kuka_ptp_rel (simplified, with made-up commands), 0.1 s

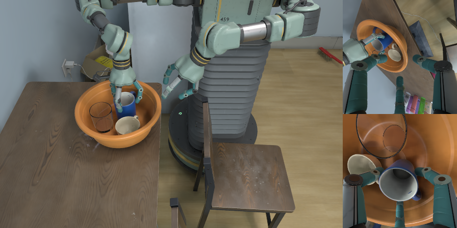R joints 106 80 -113 119 -126 90 25, 409 -435 833, 17 -3 -98, -96 20 -18, 76, tips 0 -47 146, 39 22 147, -40 23 147. L joints 102 -9 -96 69 -85 67 143, 480 -260 956, -2 -51 -86, 4 86 -52, 64, tips 0 40 146, 35 -20 147, -35 -20 146. Torso joints 268. Camera 1195 -262 1603, -69 0 -73, 0 100 1

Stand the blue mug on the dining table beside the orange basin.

R: GRIP(60.3)
R: SET_thumb({thumb_x 0.0, thumb_y 6.0, thumb_z -0.7})
R: SET_index({index_x -4.1, index_y -2.6, index_z -0.9})
R: SET_middle({middle_x 6.7, middle_y -3.8, middle_z -1.4})
L: GRIP(64.1)
